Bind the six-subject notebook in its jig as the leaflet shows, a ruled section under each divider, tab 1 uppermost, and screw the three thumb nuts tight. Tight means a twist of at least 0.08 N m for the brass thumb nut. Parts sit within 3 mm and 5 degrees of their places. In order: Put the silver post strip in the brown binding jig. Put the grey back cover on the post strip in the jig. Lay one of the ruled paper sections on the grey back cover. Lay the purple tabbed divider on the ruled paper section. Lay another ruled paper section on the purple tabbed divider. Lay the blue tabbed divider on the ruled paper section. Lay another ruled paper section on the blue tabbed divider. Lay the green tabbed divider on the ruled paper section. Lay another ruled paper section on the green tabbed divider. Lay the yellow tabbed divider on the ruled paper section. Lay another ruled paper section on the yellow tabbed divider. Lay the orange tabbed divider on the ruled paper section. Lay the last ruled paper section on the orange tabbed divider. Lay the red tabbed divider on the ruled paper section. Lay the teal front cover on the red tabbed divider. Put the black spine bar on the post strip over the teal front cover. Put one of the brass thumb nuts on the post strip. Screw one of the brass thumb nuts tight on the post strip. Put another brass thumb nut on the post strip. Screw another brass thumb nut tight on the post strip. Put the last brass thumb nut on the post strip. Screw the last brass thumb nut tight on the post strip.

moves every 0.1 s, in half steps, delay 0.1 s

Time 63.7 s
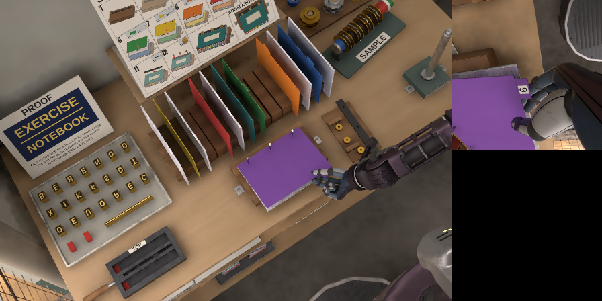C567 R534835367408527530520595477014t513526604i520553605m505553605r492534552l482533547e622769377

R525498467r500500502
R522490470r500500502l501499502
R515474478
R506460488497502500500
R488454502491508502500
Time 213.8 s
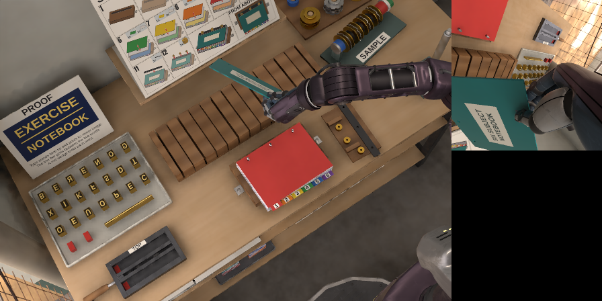C567 R506773392442544569455553428000t513535603i520544605m506544604r492536547l481535542e604751383

R536528469534472491500
R535530470534472491500
R535532470534472491500
R535534470533472494500
R535536470533472494500
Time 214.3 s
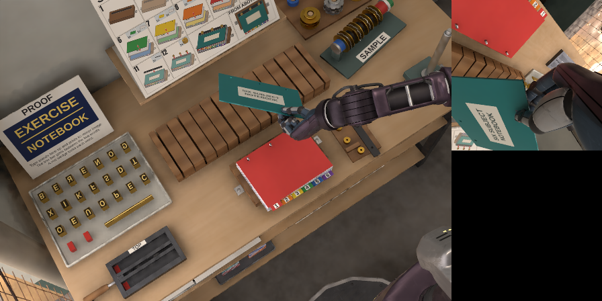C567 R513779386431531565472572437000t513535603i520544605m505544604r492536547l481535542e613753381

R535538470535472493500
R535540470534474491500
R535544470534474491500
R533546471535472493500
R533552471535472493500t504531481
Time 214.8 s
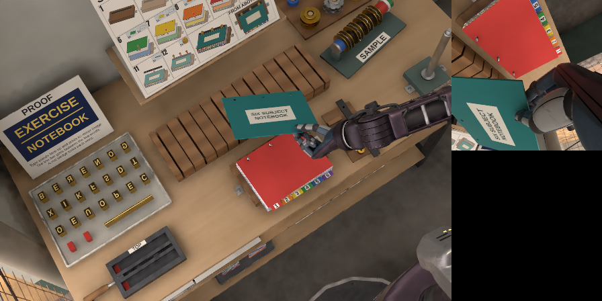C567 R522788378418518554491590456000t513535603i520544605m505544604r492536547l481535542e621756379

R533564474532474492500
R530578476528476493500
R524588479525480496500
R521590481520484497500
R518590484518486496500
